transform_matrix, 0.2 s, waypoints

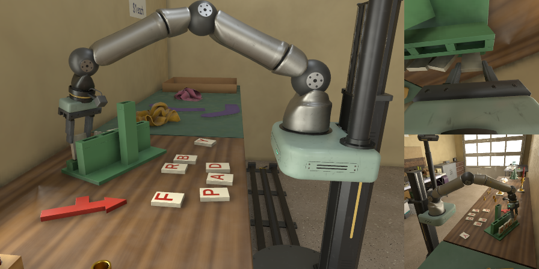R 730 170 105, 23 -8 -97, 42 91 3, 49. Base. Camera 275 971 374, 10 -95 -30, -99 -11 0
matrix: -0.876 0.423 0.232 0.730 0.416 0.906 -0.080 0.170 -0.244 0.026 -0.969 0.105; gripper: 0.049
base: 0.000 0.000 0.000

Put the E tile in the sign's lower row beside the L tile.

matrix: -0.876 0.422 0.233 0.730 0.416 0.906 -0.081 0.170 -0.245 0.026 -0.969 0.097; gripper: 0.039
